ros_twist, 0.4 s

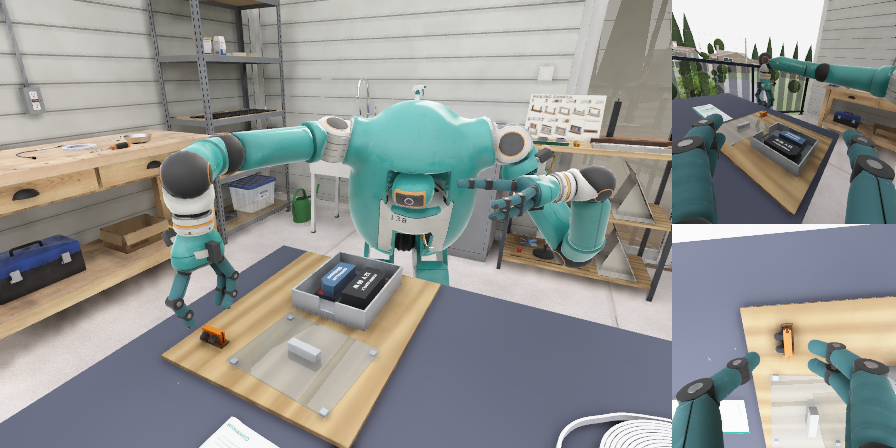R 617 -399 80, 1 0 -100, -91 42 -1, 52, tips 0 -35 145, 12 34 146, -12 34 146. L 413 86 231, 19 -98 -7, -98 -20 5, 126, tips 0 75 145, 12 -74 147, -12 -74 147. Camera 1139 -125 454, -92 -9 -37, -9 100 0

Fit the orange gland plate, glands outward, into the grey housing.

right_twist: {linear: {x: 0.000, y: 0.001, z: -0.040}, angular: {x: 0.01, y: 0.02, z: 0.02}}
right_gripper: {position: 0.043}
right_thumb: {thumb_x: 0.000, thumb_y: 0.010, thumb_z: 0.000}
right_index: {index_x: 0.000, index_y: -0.013, index_z: 0.000}
right_middle: {middle_x: 0.000, middle_y: -0.013, middle_z: 0.000}
left_twist: {linear: {x: 0.000, y: 0.000, z: 0.000}, angular: {x: 0.00, y: 0.00, z: 0.00}}
left_gripper: {position: 0.126}
left_thumb: {thumb_x: 0.000, thumb_y: 0.000, thumb_z: 0.000}
left_index: {index_x: 0.000, index_y: 0.000, index_z: 0.000}
left_middle: {middle_x: 0.000, middle_y: 0.000, middle_z: 0.000}
